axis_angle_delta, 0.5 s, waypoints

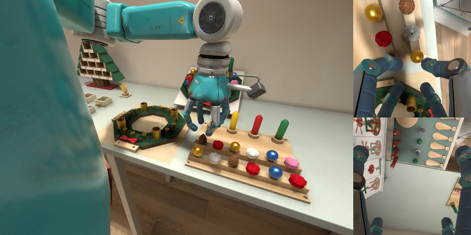R 521 -256 406, 0 0 -100, 0 100 0, 126, tips 0 -73 123, 72 0 123, 0 72 123, -72 0 123. L 347 287 113, -1 0 -100, -37 -93 0, 36, tips 0 24 123, 25 0 123, 0 -25 123, -25 0 123. Base. Head 57 31. Camera 126 75 314, 47 72 -51, 83 -55 0

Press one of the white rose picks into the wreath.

right position: -0.1 0.0 0.0; thumb: 0.0 0.0 0.0; index: 0.0 0.0 0.0; middle: 0.0 0.0 0.0
left position: 1.4 -3.4 -0.2; rotation: 0.02 -0.02 1.00 12.7; thumb: 0.0 0.0 0.0; index: 0.0 0.0 0.0; middle: 0.0 -0.1 0.0; ring: 0.0 0.0 0.0
base: 0.0 0.0 0.0
